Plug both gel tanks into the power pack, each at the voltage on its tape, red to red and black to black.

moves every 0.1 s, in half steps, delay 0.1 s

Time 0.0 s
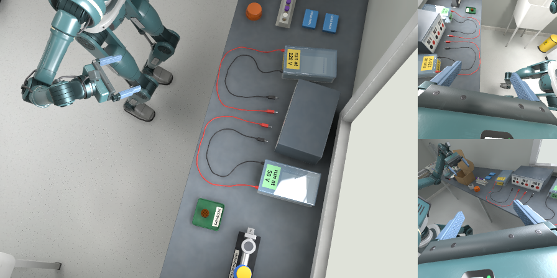C572 R430791395575542551553506416110e345823394 L510810496471561426409505540110e491820588

hold
B500499500
B501497499
B503494499
B505490498
B506486498
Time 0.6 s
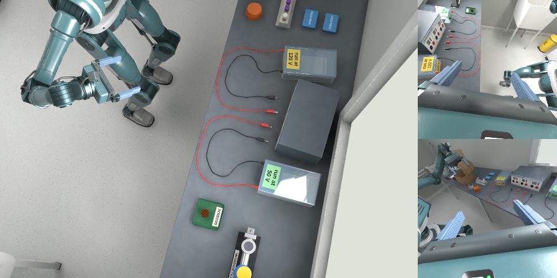C572 R430791394575542550553506415110e344823393 L510810495471561426409505540110e491820586

B507483497
B508481497
B509478496
B510475496
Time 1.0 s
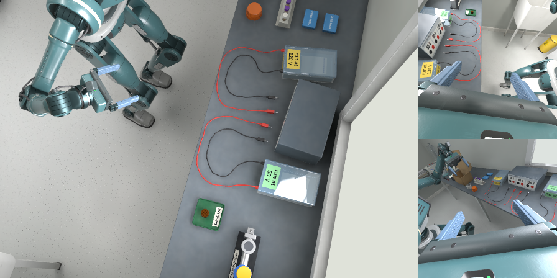C572 R429791386576542550552506415110e344823386 L510810486470561426409505541110e492820578

B511473495
B512471495
B513469494
B514466494
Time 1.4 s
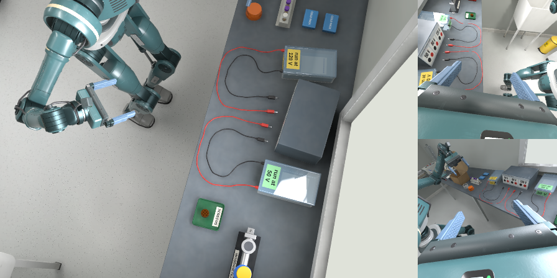C572 R427791373577542549551506414110e342823374 L509810472469561427410505542110e493820564

B515464494
B516463494
B516463493
B516462493
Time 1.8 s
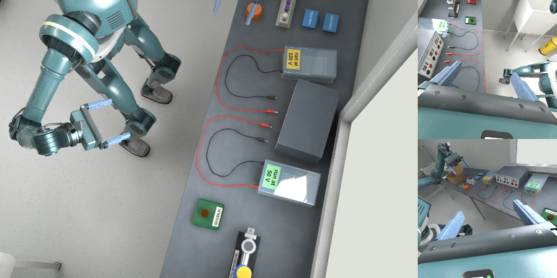C572 R425791355577542547550506413110e339823358 L508810453468561427410505544110e494820545

B516461493
B516461493
B516461493
B516461494
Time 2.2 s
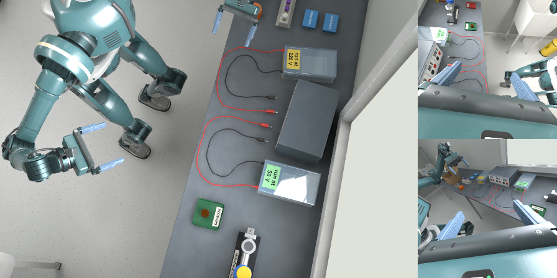C572 R421791336578542546548506412110e336823341 L507810432466561428411505546110e494820525

B516461494
B516462493
B516463493
B515464494
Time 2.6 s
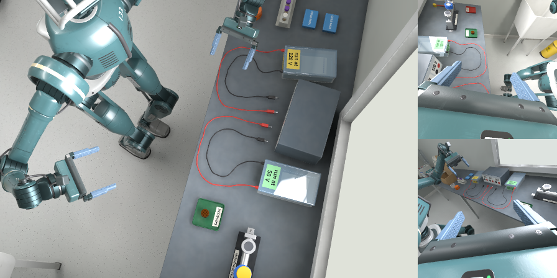C572 R418791317579542544546506411110e332823324 L505810412465561429412505548110e494820504

B514466494
B513468494
B513470495
B512473496
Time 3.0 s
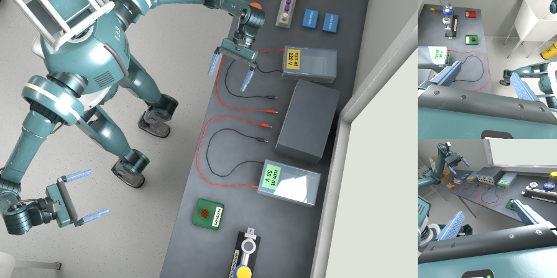C572 R414791301580542543544506411110e329823308 L504810393463561429413505549110e494820486

B511475496
B509478496
B508480496
B507483497
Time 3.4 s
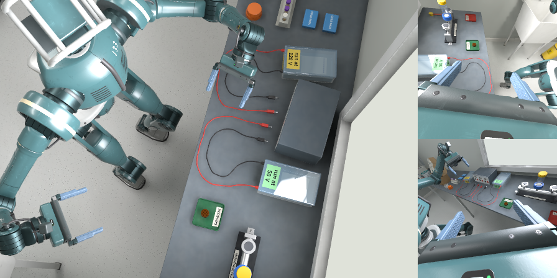C572 R412791288581542542543506410110e326823297 L502810380463561430414505550110e494820473

B506486498
B504490498
B503493498
B502496499
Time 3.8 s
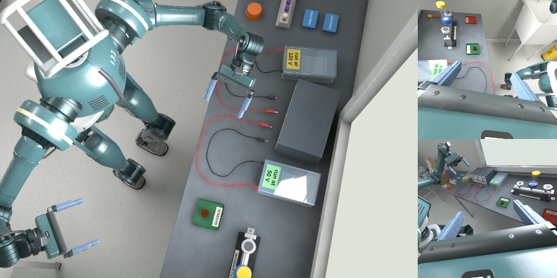C572 R410791281581542541542506410110e325823291 L501810372462561430414505551110e494820465

hold
hold
hold
hold
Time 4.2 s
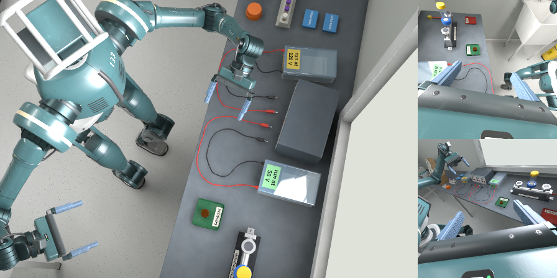C572 R410791280581542541542506410110e324823290 L501810371462561430414505551110e494820464

hold
L507504499502496501460
L514510498504488502460
L524518496505480503460
L535526497505474503460
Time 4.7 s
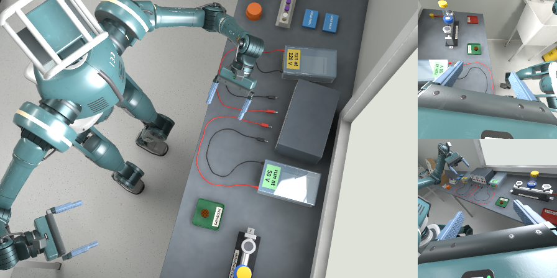C572 R410791280581542541542506410110e324823290 L503811371464561429412504548098e494820464

L541530498506468505460
L545534500508464506460
L546534503509464504460
L547536505509462504461
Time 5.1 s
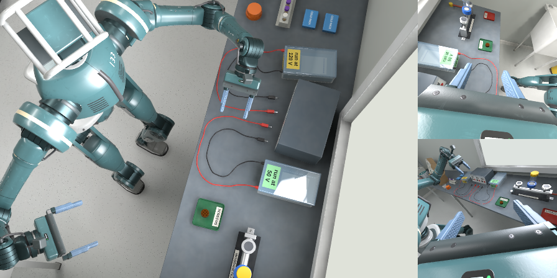C572 R410791280581542541542506410110e324823290 L511817370478564426404499527062e492821468

L546538510509462504500
L547538513509462504500
L546536516509464504500
L542538519510464507500
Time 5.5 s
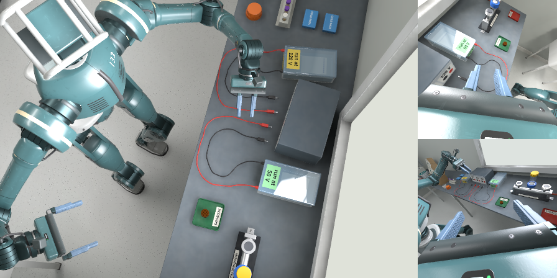C572 R410791280581542541542506410110e324823290 L521825372497568427400494499026e491821472

L542538523510462507500
L541536525509462504500
L538538530509464504500
L536538531509464504500
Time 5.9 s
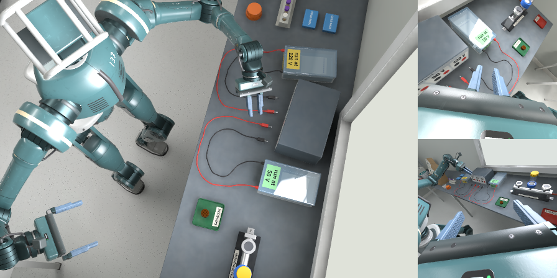C572 R410791280581542541542506410110e324823290 L530833377513573433405491471023e489822475

L534538535509464504500
L530538538509464504500
L529538541509462504500
L526538542509462504500
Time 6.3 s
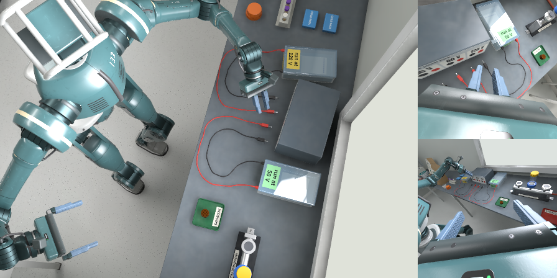C572 R410791280581542541542506410110e324823290 L538842384527578443416490446023e487822478

L523538543510464507500
L521536547510464507500
L518536549509462504500
L513536549509462504500
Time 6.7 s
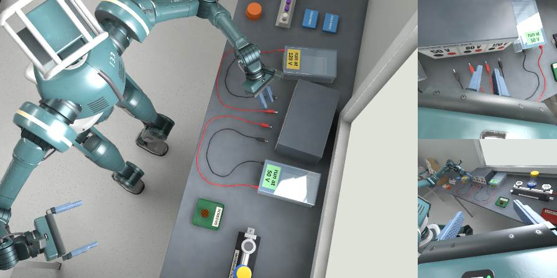C572 R410791280581542541542506410110e324823290 L543850394537583457435490425023e486823480

L510534552509464504500
L507534553511464505500
L503534553511464505500
L501532552509464504500
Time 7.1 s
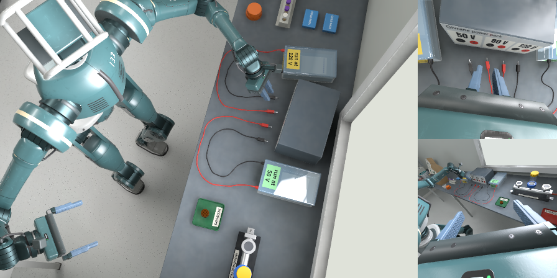C572 R410791280581542541542506410110e324823290 L545857405543586474458494409023e484824483

L499530551509466504500
L496524543506470505500
L496518534504478504500
L498512521504486502500
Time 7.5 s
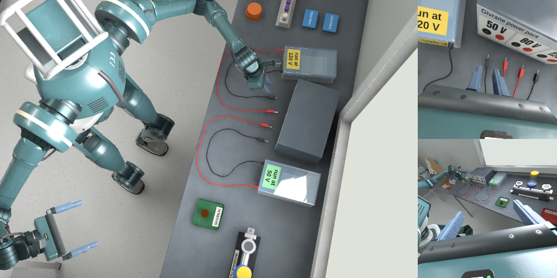C572 R410791280581542541542506410110e324823290 L545864416544589491483498402023e482824485

L499506511
L499502502502498501500
L500500500
hold
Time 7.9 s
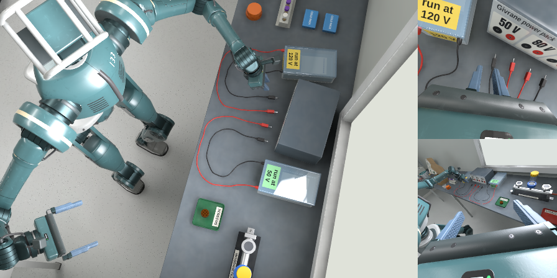C572 R410791280581542541542506410110e324823290 L544865419544590495489500401023e482824486

hold
L502508492
L505518485500502500500
L509528478500504500500
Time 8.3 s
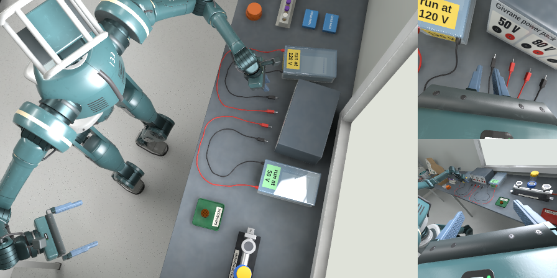C572 R410791280581542541542506410110e324823290 L545866418544590495489500401023e482825485

L510532476497506501500
L512534481
L513532488
L513530493
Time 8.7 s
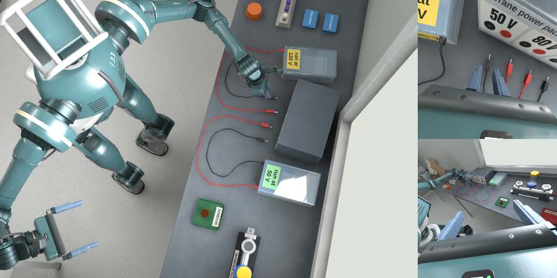C572 R410791280581542541542506410110e324823290 L547873413543590493486499401023e483828481

L513530497
L513528500
L512522499
L505512498
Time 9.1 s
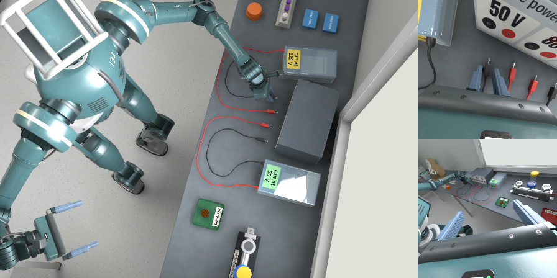C572 R410791280581542541542506410110e324823290 L550879413543590493486499401023e483830478

hold
hold
L500500500500500500476
hold
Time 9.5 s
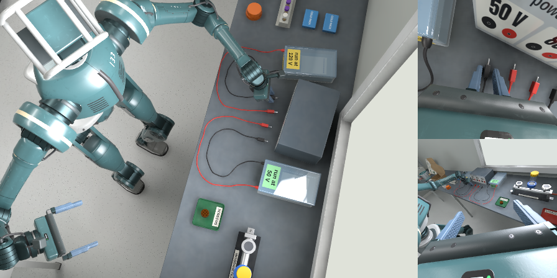C572 R410791280581542541542506410110e324823290 L550881412543590493486499401022e483831478

hold
hold
hold
hold
L500488500
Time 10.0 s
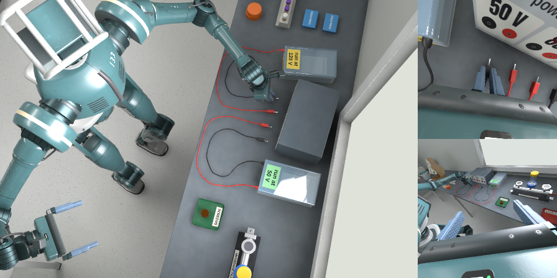C572 R410791280581542541542506410110e324823290 L550881412543590493486499401011e483831478

L500474500
L499466493
L497468483
L492476458500506500500
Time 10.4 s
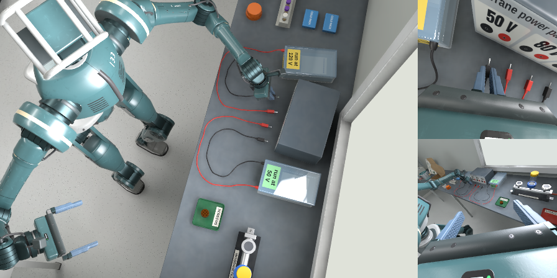C572 R410791280581542541542506410110e324823290 L550875411543590493486499401011e483830478

L488484436501514498500
L483492418501518498500
L480496407500518500500
L480498405500516500500
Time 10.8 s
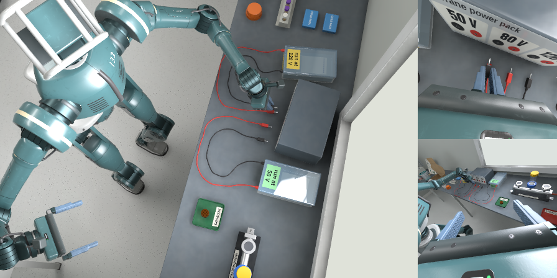C572 R410791280581542541542506410110e324823290 L547872397543590489476500403011e486831470

L482500415498514499500
L488500431498512499500
L495500448500510500500
L505498469500506500500
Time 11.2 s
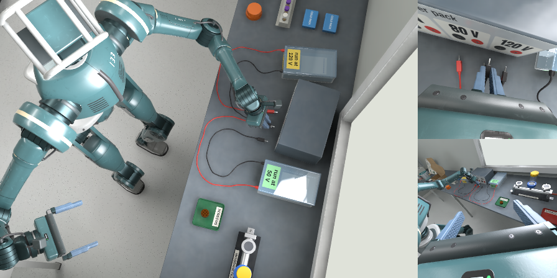C572 R410791280581542541542506410110e324823290 L544872380542589485467499406011e489833457

L511500483
hold
hold
L500500500
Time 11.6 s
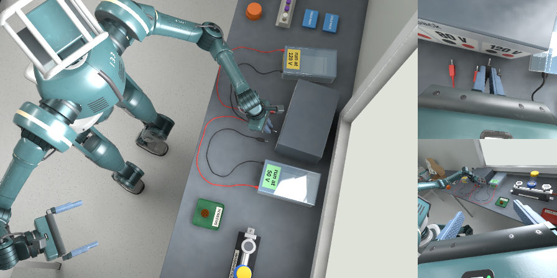C572 R410791280581542541542506410110e324823290 L546872376542589484465499406011e490832452

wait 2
L505500498
L513500496500498500500
L516502495
L514500494
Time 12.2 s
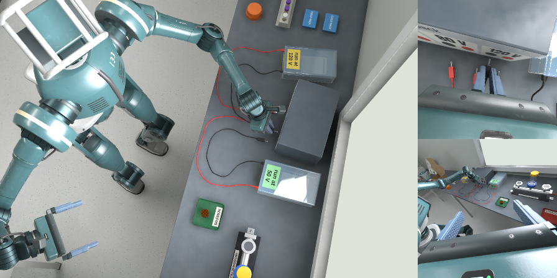C572 R410791280581542541542506410110e324823290 L548872376542590484466499406011e490832451

L513500496
L514500494
L514502494
L515504496499500497500
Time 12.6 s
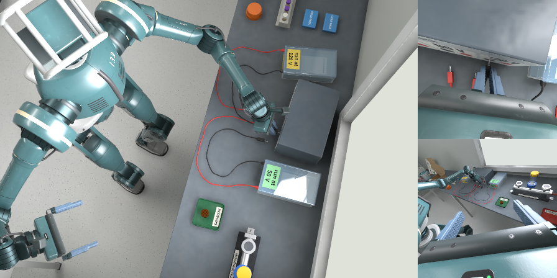C572 R409791280581542541542506410110e324823290 L550872375542590484466499406011e490831449

L518508496499500497500
L519510494
L521510493
L524510492
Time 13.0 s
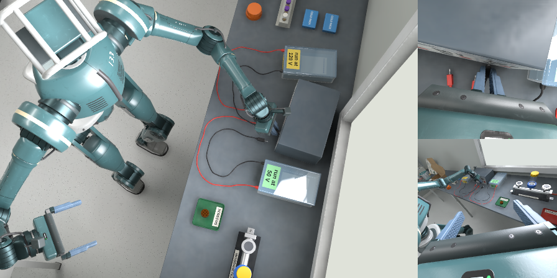C572 R409791281581542541542506410110e324823290 L552872374542590485466500406011e491830447

L523510494
L519510494
hold
hold
L507506499
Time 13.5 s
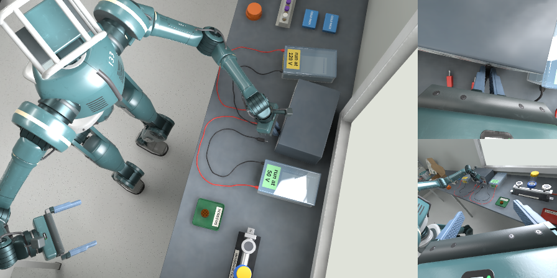C572 R409791281581542541542506410110e324823290 L553872374541590485466500406011e491830446

L499502502
L496502503
hold
hold
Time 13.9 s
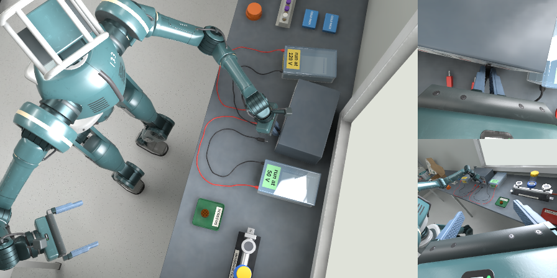C572 R410791280581542541542506410110e324823290 L553872374542589484465500406011e491830447

hold
L497500501500500500513
L499500502
hold
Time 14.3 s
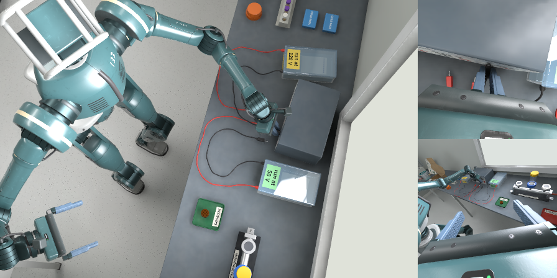C572 R410791280581542541542506410110e324823290 L553872374542589484465499406016e491830447

L500498500
L496490500
L489480504
L482472504
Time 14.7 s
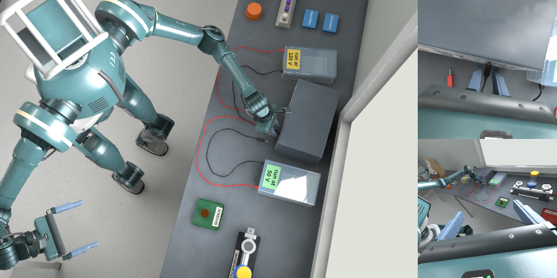C572 R410791280581542541542506410110e324823290 L552871374542589484465499406024e491830448

L471470504
L454478497
L442492491502500501500e490516506
L438504489
